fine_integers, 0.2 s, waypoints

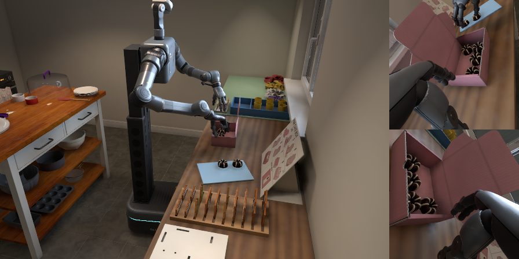R 466 -270 117, 32 -17 -93, 72 69 12, 70, tips 17 4 124, 28 90 125, 6 91 125, -13 40 66. L 436 89 143, -1 0 -100, -58 82 0, 96, tips 16 13 122, 29 -105 124, 6 -107 125, -13 -40 67. Base. Camera 450 -1839 891, -8 90 -44, 99 10 2
46583,-27037,11734,11117,25347,-413,6955,1678,433,12421,2752,9022,12502,560,9055,12501,-1310,4005,6617,43610,8884,14322,9482,-29897,-10,9600,1642,1299,12173,2899,-10528,12374,560,-10694,12484,-1306,-3982,6684,0,0,0

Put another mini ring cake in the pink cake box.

45990,-30674,11704,13017,24667,-687,7387,1680,192,12400,2774,9144,12488,560,9161,12501,-1314,4011,6613,43656,8944,14289,9486,-29897,-12,9558,1657,1288,12178,2886,-10569,12380,560,-10751,12474,-1319,-3981,6695,1,-1,2
